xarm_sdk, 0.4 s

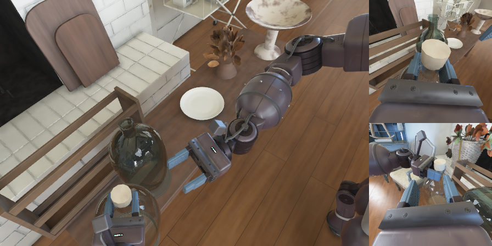R 655 370 353, 30 95 2, 94 -30 19, 54. L 731 484 313, 70 -69 -16, -71 -69 -15, 42. Camera 482 526 839, 42 -44 -79, -78 -62 -6
right.set_servo_cartesian([655.3, 369.9, 353.3, 84.9, -79.1, 167.5])
right.set_gripper_position(488)
left.set_servo_cartesian([730.9, 483.7, 313.5, -136.4, -77.4, -88.7])
left.set_gripper_position(379)

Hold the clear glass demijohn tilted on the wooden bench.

right.set_servo_cartesian([654.5, 369.4, 353.5, 84.7, -79.1, 167.6])
left.set_servo_cartesian([688.1, 442.9, 314.4, -113.3, -69.1, -111.6])
left.set_gripper_position(288)
